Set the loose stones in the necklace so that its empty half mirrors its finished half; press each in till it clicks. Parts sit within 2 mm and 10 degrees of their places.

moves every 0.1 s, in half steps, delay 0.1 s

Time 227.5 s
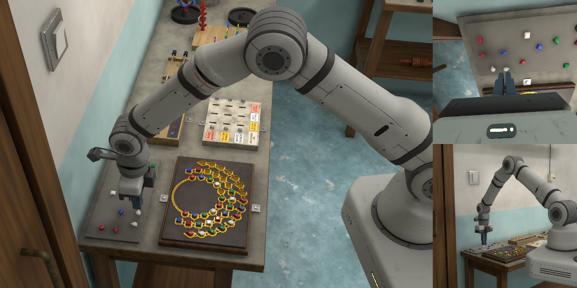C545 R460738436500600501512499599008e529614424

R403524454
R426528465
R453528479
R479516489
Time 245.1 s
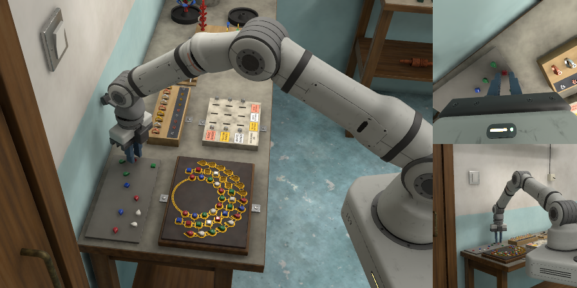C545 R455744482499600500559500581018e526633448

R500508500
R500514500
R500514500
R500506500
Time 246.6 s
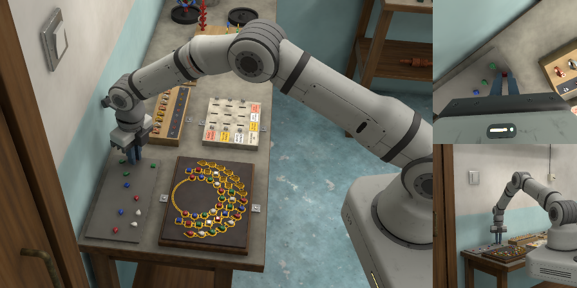C545 R455746482499600500559500581011e525634448

R514464497500496500500
R531466490500492498500
R563470482500486498500
R589476474500480500500
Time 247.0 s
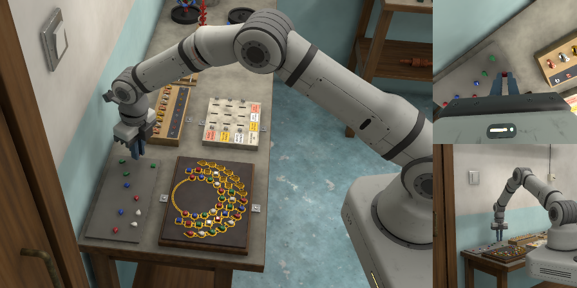C545 R459740480500600500556500583011e528629447

R606486469500476500500
R606494469500474500500
R604500469500474498500
R604500469500474498500
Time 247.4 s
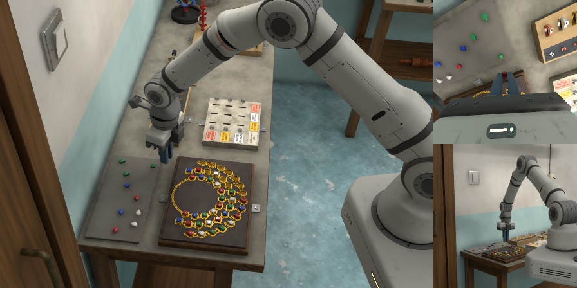C545 R482737473499600501539500592011e539610444

R606500469500474498500
R606498469498474498500
R606500469498476498500
R600500469500476500500
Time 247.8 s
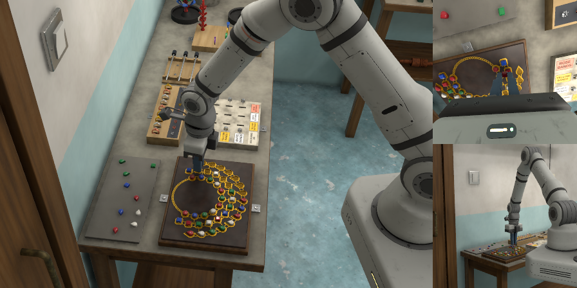C545 R503737466500600500522500598011e548600442

R577506477500482500500
R549510485500488500500
R522510495
R508506497500498498500
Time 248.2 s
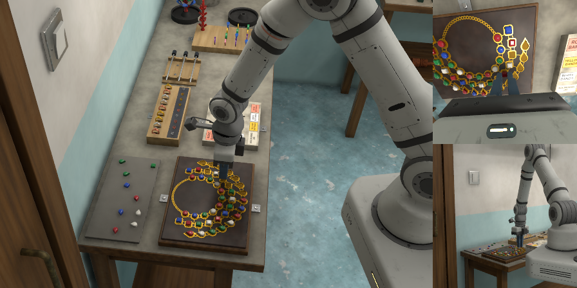C545 R514739463499600500512500599011e551596442

hold
hold
hold
R500508500
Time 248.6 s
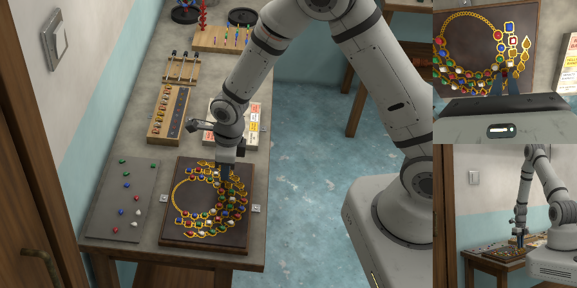C545 R515739462500600500512500599011e551597442

R500516500
R498518500
R498514502
R500514500
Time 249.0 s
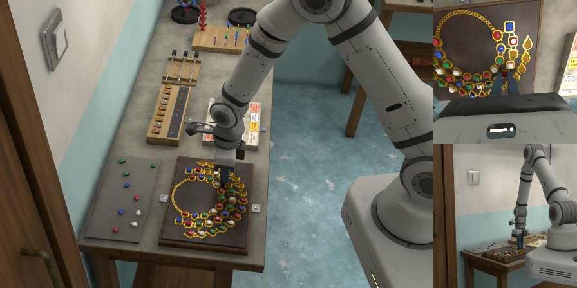C545 R515741462500600500512500599011e549598443

R500518500
R500520500
R500514500
R500506500
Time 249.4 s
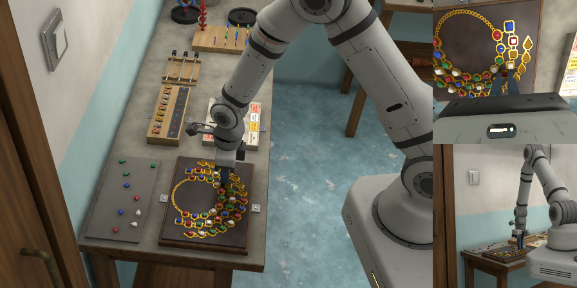C545 R515742463500600500512500599011e549599443

R500496500
hold
R500494500
hold
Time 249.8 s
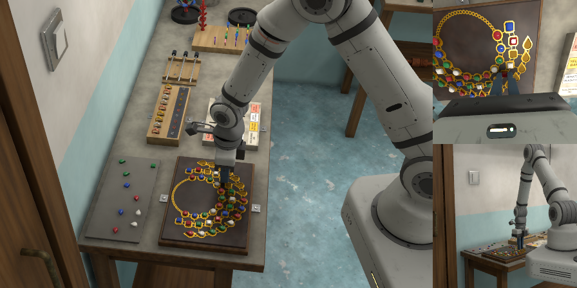C545 R515741462500600500512500599011e549598443

hold
hold
R500504500
R500506500500500500510
R500506500500500500504
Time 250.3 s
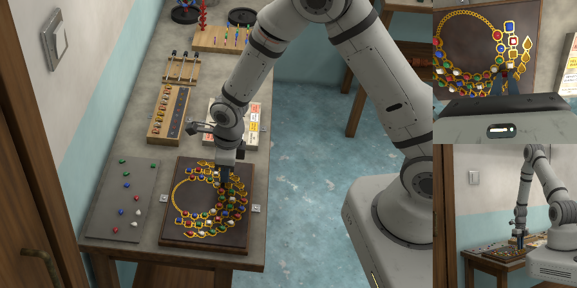C545 R515741463500600500512500599011e549598443

R500502500
R500494500
R500484500
R496484500
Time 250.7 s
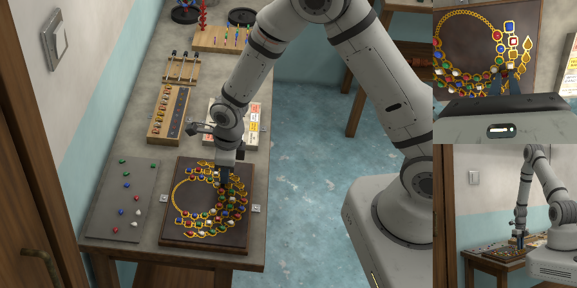C545 R515741463500600500512500599015e550598442

R494490500
hold
R496500500
R498500500502500500485
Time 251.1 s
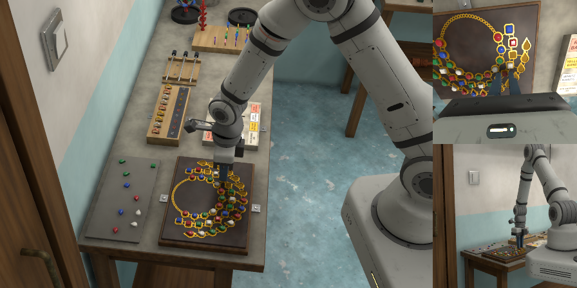C545 R514739463500600500512500599015e550597442

hold
R500498500500500500500
hold
hold
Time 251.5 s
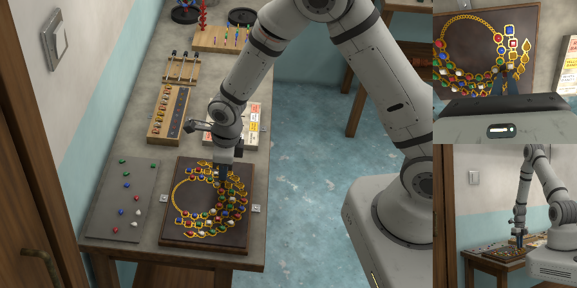C545 R514739463500600500512500599000e550597442

hold
R502502500
R502506500
R500510500
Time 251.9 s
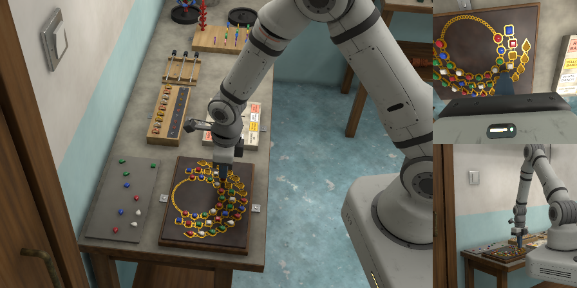C545 R514739463500600500512500599000e550597442

R500514500
R500516500
R500524500
R500528500
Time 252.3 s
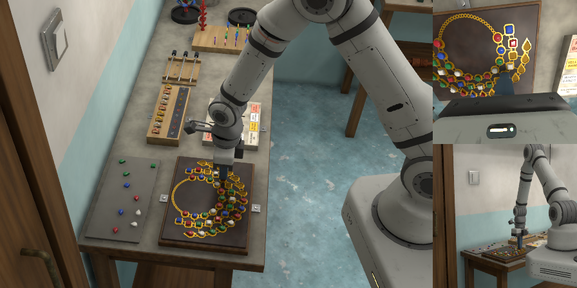C545 R514741463500600500512500599000e549598442

R500528500
hold
hold
R500514500
R500500500
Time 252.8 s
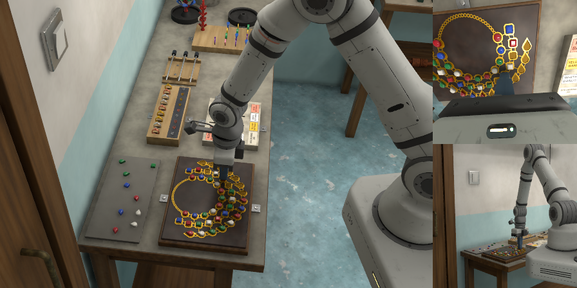C545 R514741463500600500512500599000e549598442

R500488500
R498476500
R486478499500502500500
R468490498500506500500
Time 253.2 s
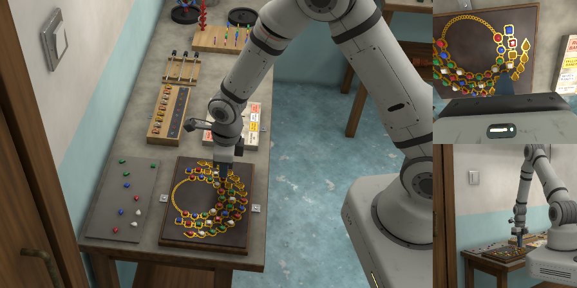C545 R513737463500600500513500599000e551596441

R436500496500512500500
R409500494500518500500
R393500493500522502500
R391500493500522502500
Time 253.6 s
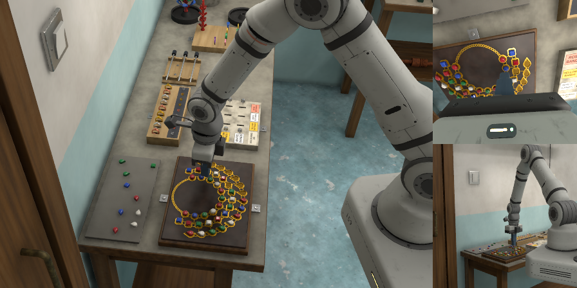C545 R500737462500600500522500598000e547599440

R393500493500520500500
R393500493500520500518
R391504493500520502500
R391508493500522502500
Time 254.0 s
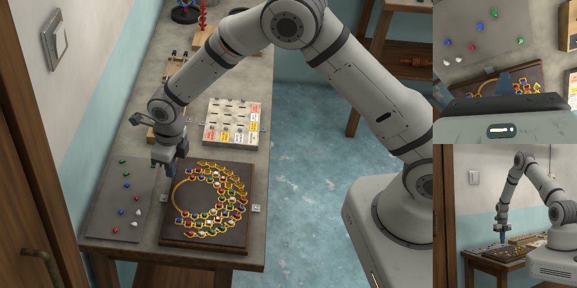C545 R475738461500600501537499593000e535611437

R393516493500522502500
R397524495500520500500
R422528495500514502500
R450526497500510502500
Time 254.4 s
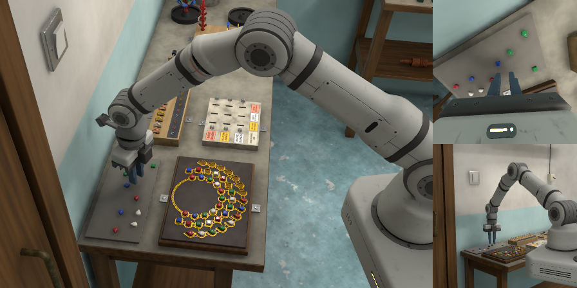C545 R457741460500600501549499587018e527622437

R478514499
hold
R500500500
hold
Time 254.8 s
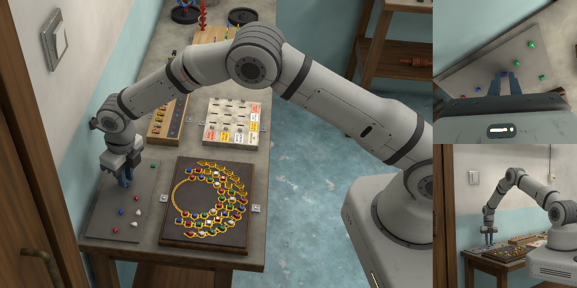C545 R452744460499600501551500586018e523629437

hold
R500508500
R500516500
R500514500
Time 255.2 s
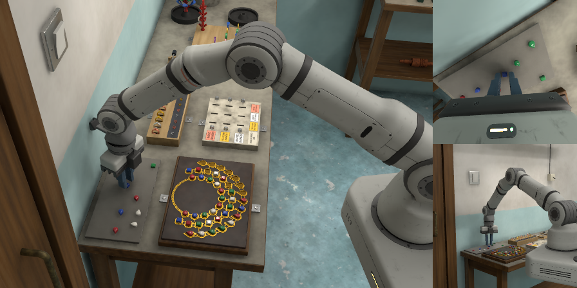C545 R452745460499600501551500586018e523629437

R500506500
hold
R502500500500500500482
hold
R500500500
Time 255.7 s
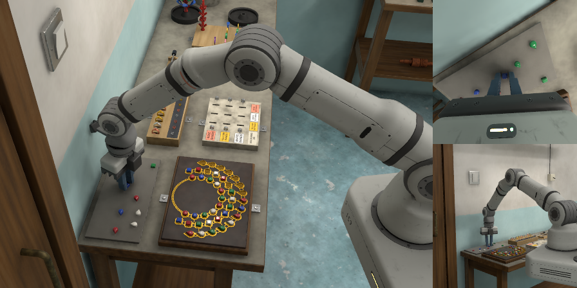C545 R452746460499600501551500586018e523630437

hold
hold
hold
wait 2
R500486500
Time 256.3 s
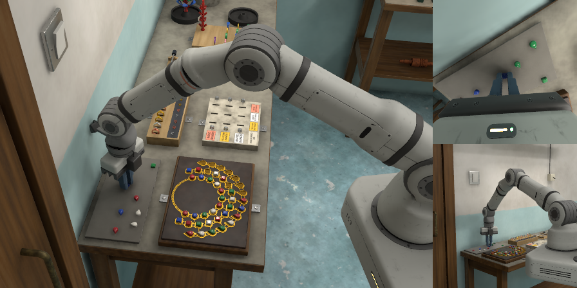C545 R452746460499600501551500586011e523630437

R504472500
R516464499500508500500
R534466500500518500500
R566470500500534500500
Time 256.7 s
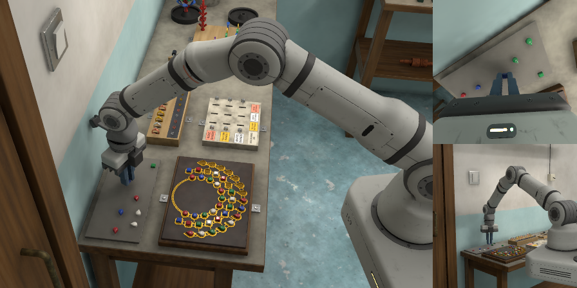C545 R455740460499600501556500583011e526624436

R596476500498548498500
R614486499498556498500
R616494499500558498500
R614500497500558498500
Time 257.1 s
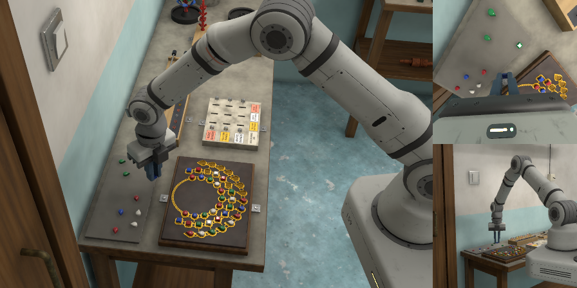C545 R476737459499600500582500558011e535610437

R614500499500558498500
R614500499500558500500
R614500499500558500500
R614500499500560498500
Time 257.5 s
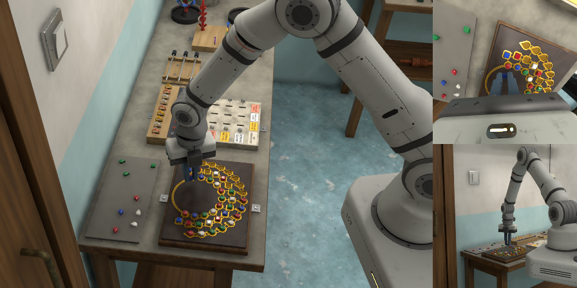C545 R499737458499600500598501520011e545600437

R608500499500556498500
R582506499500542498500
R552510499500526498500
R524510498500512498500
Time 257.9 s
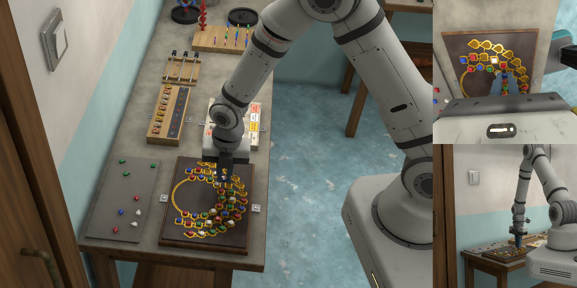C545 R516738458500600500599500490011e551595439

R508504499
hold
R498498500500500500500
hold
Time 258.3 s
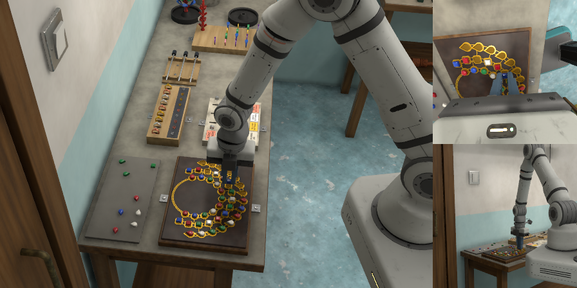C545 R517739458501600500599500488011e551595439

R500504500
R500512500
R500518502
R500518502
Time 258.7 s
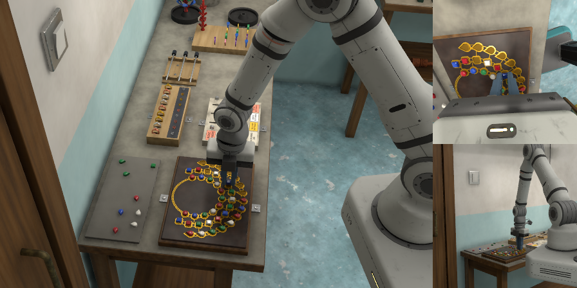C545 R517740458501600500599499488011e551596440

R500516500
R500516500
R500518500
hold
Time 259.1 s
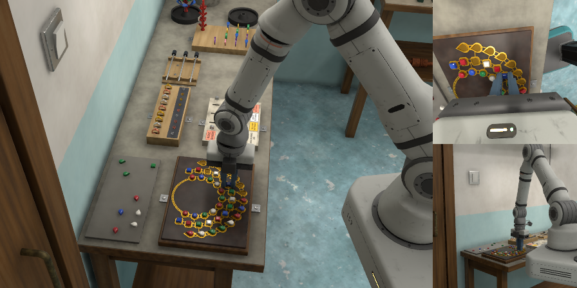C545 R517742458500600500599500488011e549597440

R500510502
R500500502
R500494500
hold
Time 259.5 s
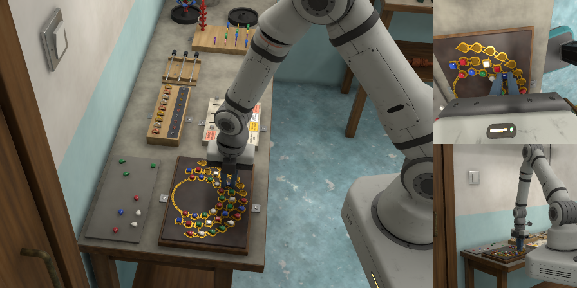C545 R517741458501600500599499488011e550597440

R500498500
hold
hold
R500502500
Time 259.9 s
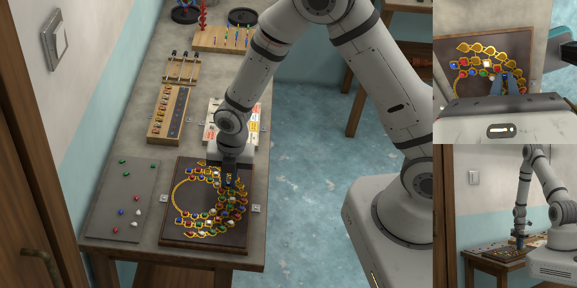C545 R517741458501600500599499488011e550597440

R500504500500500500510
R500504500500500500504
hold
R500494500
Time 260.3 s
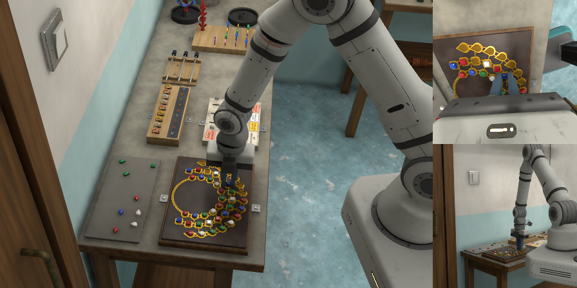C545 R517742458500600500599500488015e549597440

R500484500
R500484500
R500492500500500502500
hold
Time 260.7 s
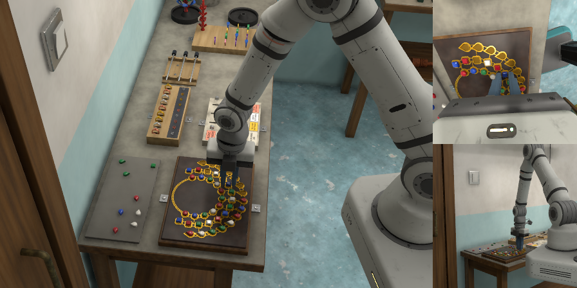C545 R517740458500600500599500488015e551596440

hold
hold
R500498500500500500485
hold
hold
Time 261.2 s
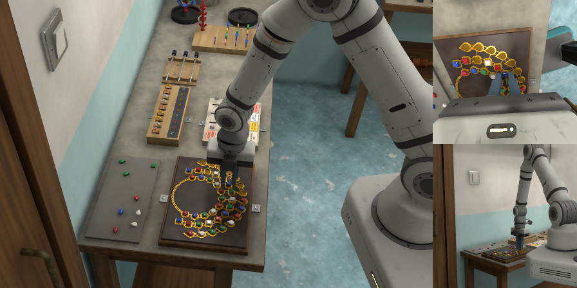C545 R517739458500600500599500488015e551595439

hold
hold
hold
R500504500
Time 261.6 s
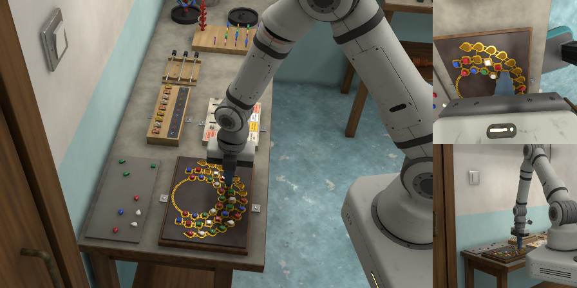C545 R517739458500600500599500488000e551595439

R500508500
R500512500
R500516500
R500520500
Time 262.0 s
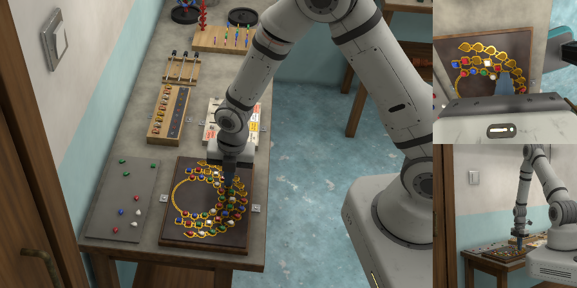C545 R517740458500600500599500488000e550596440

R500526500
R500528500
R500530500
hold
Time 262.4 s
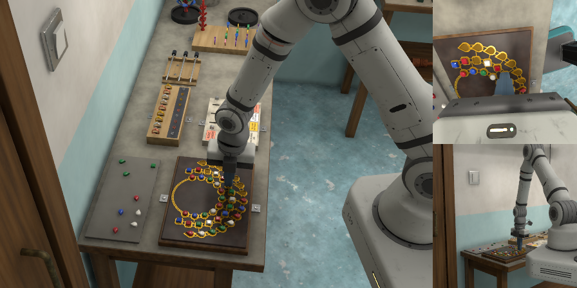C545 R517741458499600500599501488000e550597440

hold
R500516500
R500502500
R500488500
R492478503
R455478511
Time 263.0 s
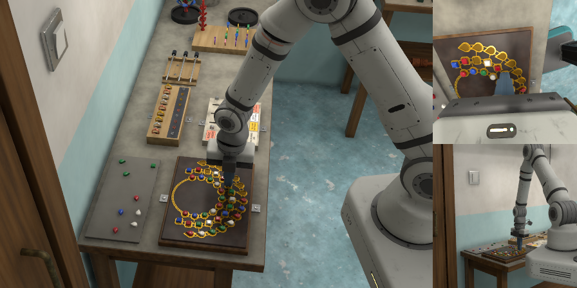C545 R517740458500600500599500488000e551596440

R411490522
R385506525
R391514525
R433512516
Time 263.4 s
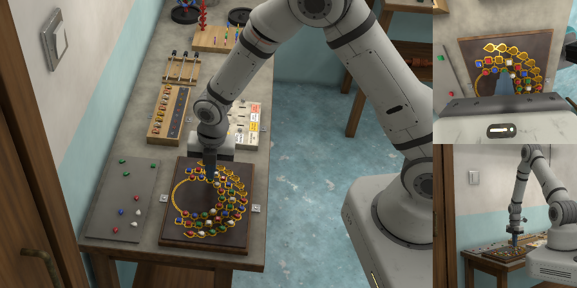C545 R502738461500600500599500488000e546600440

R472506508
R498504500
R500508500
R500514500
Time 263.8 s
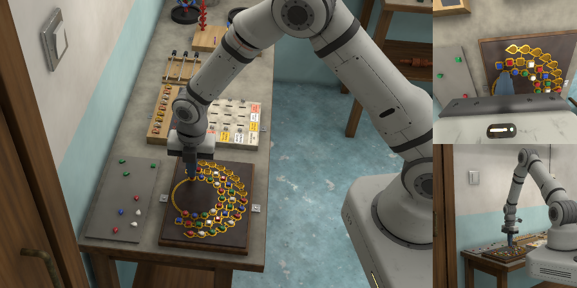C545 R494740464500600500599500488000e542605441

R500518500
R502524500
R500530500
hold
